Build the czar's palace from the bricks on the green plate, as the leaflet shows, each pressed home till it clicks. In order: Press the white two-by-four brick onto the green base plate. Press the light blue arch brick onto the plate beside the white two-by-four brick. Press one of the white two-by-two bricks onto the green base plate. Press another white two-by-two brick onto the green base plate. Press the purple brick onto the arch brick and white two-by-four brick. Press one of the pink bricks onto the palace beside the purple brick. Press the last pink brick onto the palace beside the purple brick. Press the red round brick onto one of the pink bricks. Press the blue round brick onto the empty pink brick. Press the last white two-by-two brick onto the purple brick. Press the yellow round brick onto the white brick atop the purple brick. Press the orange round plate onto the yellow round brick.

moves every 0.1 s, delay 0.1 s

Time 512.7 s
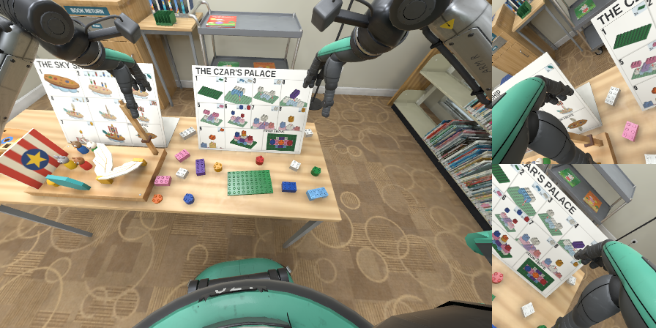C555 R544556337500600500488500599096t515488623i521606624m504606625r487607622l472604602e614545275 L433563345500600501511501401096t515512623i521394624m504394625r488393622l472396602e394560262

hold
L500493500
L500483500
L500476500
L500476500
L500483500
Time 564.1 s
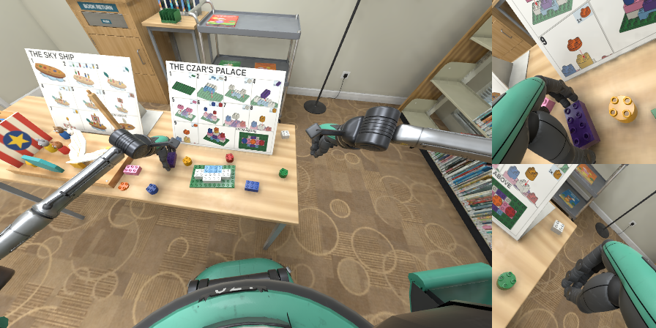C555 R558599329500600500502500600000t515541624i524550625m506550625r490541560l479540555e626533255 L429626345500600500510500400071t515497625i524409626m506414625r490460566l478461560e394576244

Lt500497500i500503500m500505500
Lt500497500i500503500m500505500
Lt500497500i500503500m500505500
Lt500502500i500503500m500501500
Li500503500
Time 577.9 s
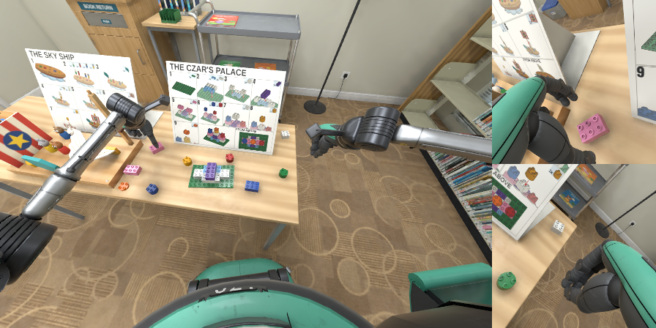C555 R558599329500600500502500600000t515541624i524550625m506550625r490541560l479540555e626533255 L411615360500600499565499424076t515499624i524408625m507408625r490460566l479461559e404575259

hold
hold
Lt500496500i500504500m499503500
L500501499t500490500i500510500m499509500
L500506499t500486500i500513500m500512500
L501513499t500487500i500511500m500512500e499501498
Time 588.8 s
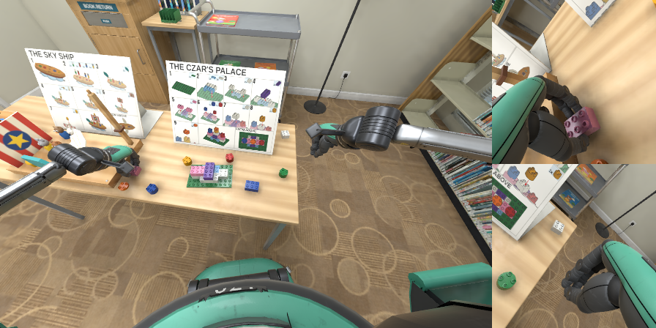C555 R558599329500600500502500600000t515541624i524550625m506550625r490541560l479540555e626533255 L398625333479598502490500400029t515477625i524434626m506432625r490460566l479461560e379559228

L522465499t500497500i499502500m499500500
L542466498500499500500t501488497i499506499m500502498r500500499l500500499
L557474497500498500500t502480495i499510498m500506497r500500497l500500497
L563482497499498500500t502476493i499512496m500510496l501500497e515522523
L567488497499498500500t502478494r500500497e521526528
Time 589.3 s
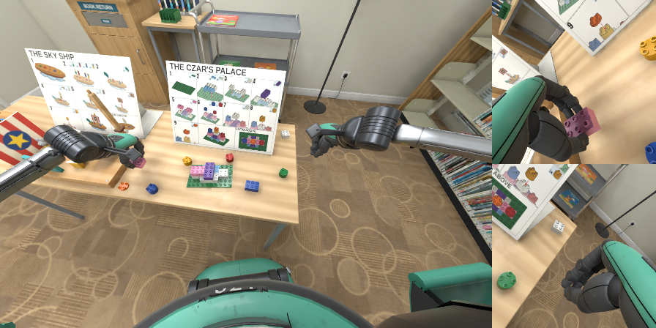C555 R558599329500600500502500600000t515541624i524550625m506550625r490541560l479540555e626533255 L412610332479598502492501400027t515475624i524434625m506433625r490460565l479461558e380560231

L567491497500497500500r500500497l501499498e527529531
L567494496i498512497r500500497l501500498e532530533
L567496496500498500500r500500497l500500498e537528534
L568498496500498500500r500500497l500500498e542525534
L567500496500498500500e545522533
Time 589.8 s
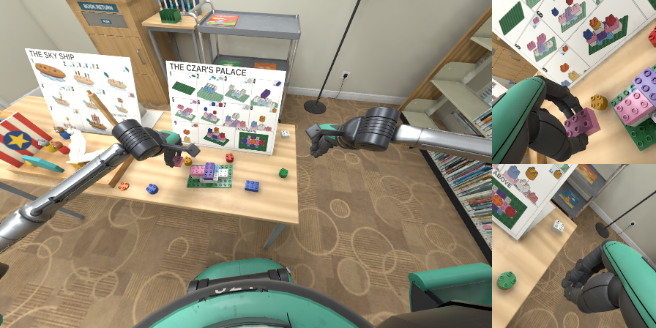C555 R558599329500600500502500600000t515541624i524550625m506550625r490541560l479540555e626533255 L451606330479598501497500400026t514475624i524435625m507433625r490460560l479461554e400577251

L565504496500498500500t503478494r500499497l500499498e546518530
L560507496
L543512497500499500500
L524517498r499499499l500499499
L509513499
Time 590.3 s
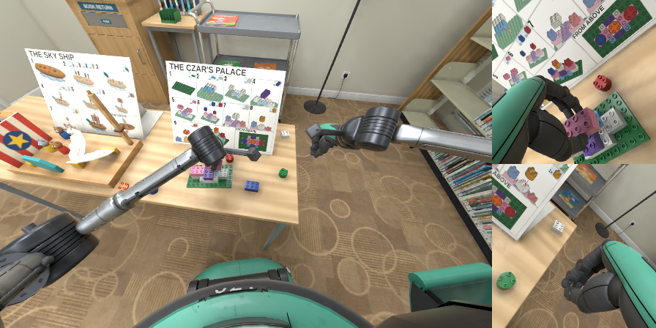C555 R557599329500600500503500600000t515541624i524550625m506550625r490541560l479540555e625533255 L479610328479598500500500400026t514475624i524435626m507433625r490459557l479460552e418584261

hold
L500500500r500498499
hold
L500499500501500499500
L499499501503497493500
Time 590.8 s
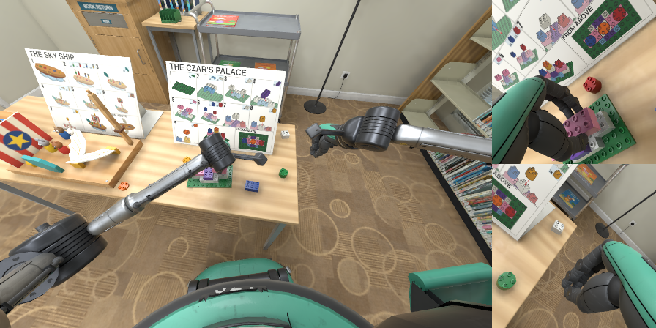C555 R557599329500600500502500600000t515541624i524550625m506550625r490541560l479540555e626533255 L481612328480598500500500400026t514475624i524435626m507433625r490457556l478459551e419585260

L498500501505495487500
L498502500504497489500
L498506500
L500509500501500499500
L499511500
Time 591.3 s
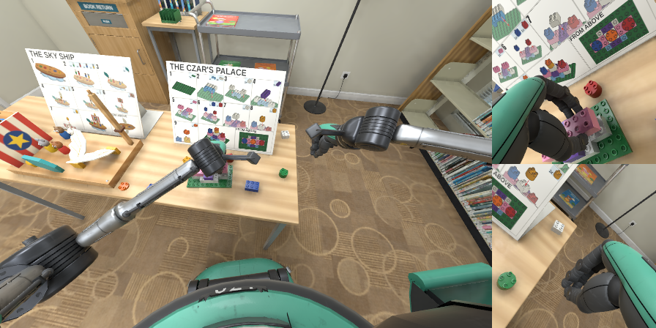C555 R558599329500600500502500600000t515541624i524550625m506550625r490541560l479540555e626533255 L481615328492600505504505400026t514475624i524435626m507433625r490457556l478459551e416587255

L499509500
L498507500
L499505500
L499504500
hold
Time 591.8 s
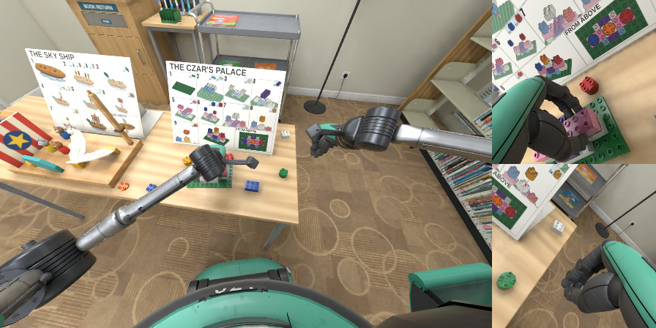C555 R558599329500600500502500600000t515541624i524550625m506550625r490541560l479540555e626533255 L480618328492600505504506400026t514475624i524435626m507433625r490457556l478459551e415588254

hold
hold
L500504500t505468488i497518493m499514494
L500508499t506459482i496523491m499518492
L500510499m499518492
L500512499t507458481i497523491m499519492
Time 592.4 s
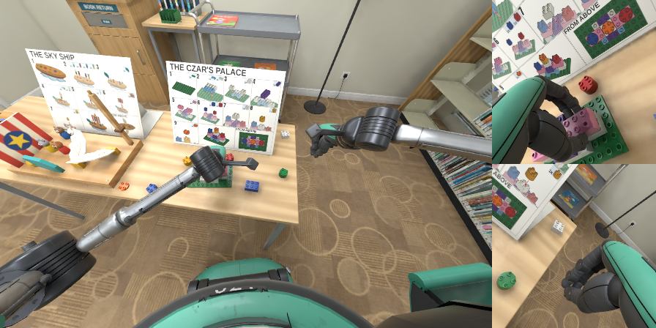C555 R557599329500600500502500600000t515541624i524550625m506550625r490541560l479540555e626533255 L480619329493600506504506400025t514475624i522435625m506434624r490457556l478459551e415588254

L499513500
L499512500t506458481
hold
hold
L498507500
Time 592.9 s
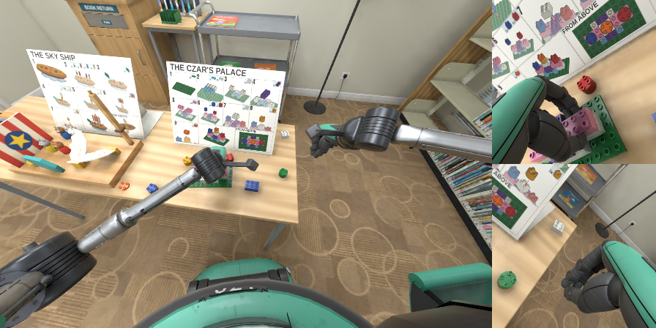C555 R557599329500600500502500600000t515541624i524550625m506550625r490541560l479540555e626533256 L481620329493600506504507400025t513474624i521435625m506434624r490457556l478459551e415588254

L498502500e498498502
L498501500
hold
hold
hold
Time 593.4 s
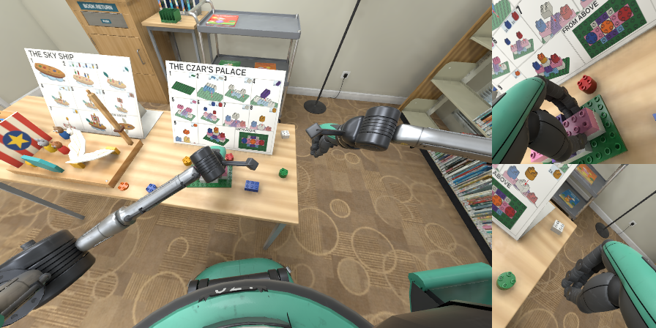C555 R557599329500600500502500600000t515541624i524550625m506550625r490541560l479540555e626533255 L480619328492600505504506400025t513474624i521435625m506434625r490457556l478459551e415587254

hold
L500501500t505467488i500517494m500515494
L500500500t501488497i500506498m500505498
L501498500t500501500i499500500m500499500
L501496501i499499500
L501485501500503499500t500501500i499498500m500499500
L501475503500507499500t500501500i500498500m500498500
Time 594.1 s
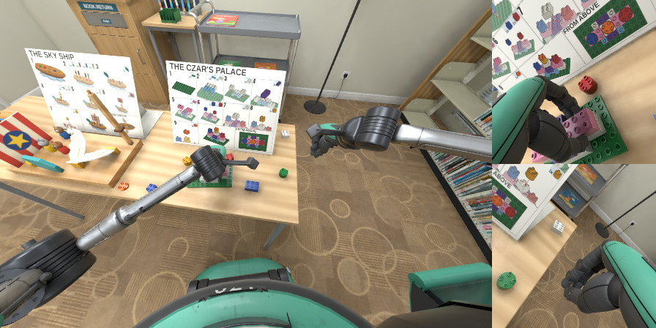C555 R558599329500600500502500600000t515541624i524550625m506550625r490541560l479540555e626533255 L481617329493600505503505400030t513477624i521432625m506432625r490457556l478459551e415587254

L502475510500518499500t500505500i500495500m500494500r500501501l500501501
L505483517498528499500t501510500i501489500m500489500r500500503l500501504
L505491521497534498500t501512500i502486500m500486500r500501504l500501503
L506496521497536498500t501508500m500491500r500503504l501501506
L505499521498536498500t501504500r500502505l501501504
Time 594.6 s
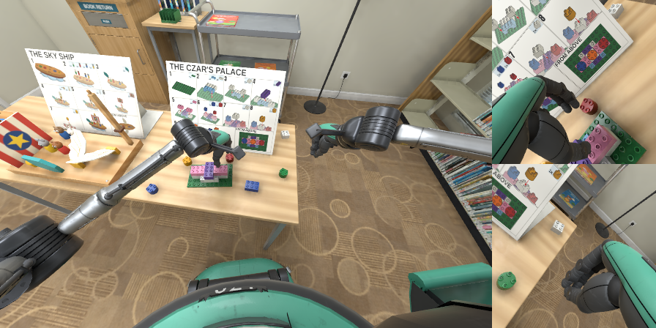C555 R558599329500600500502500600000t515541624i524550625m506550625r490541560l479540555e626533255 L483609337497600504456502410056t514489624i523418626m506418625r490459560l478460555e410579260

L506501521498535498500i501499500r500500504l501501504
L506504521497535498500r500499503l500500502
L506508520497533498500r500500502
L505513516498525499500
L503516509499516499500r500501501
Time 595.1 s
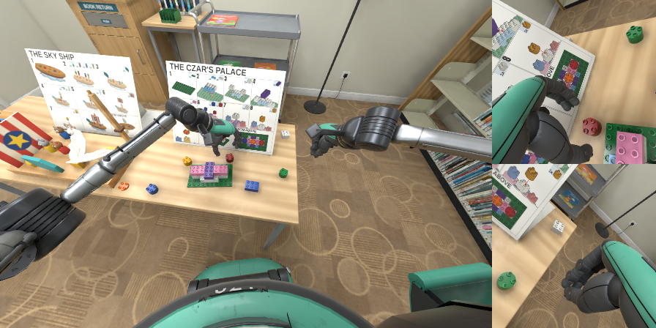C555 R558599329500600500502500600000t515541624i524550625m506550625r490541560l479540555e626533255 L486612347500600500414500449058t515490624i524417625m506417625r490459565l478461559e414573270

L501511503500508500500
L500504501r500500501
hold
hold
L500507500500501500500t500497500i500503500m500503500
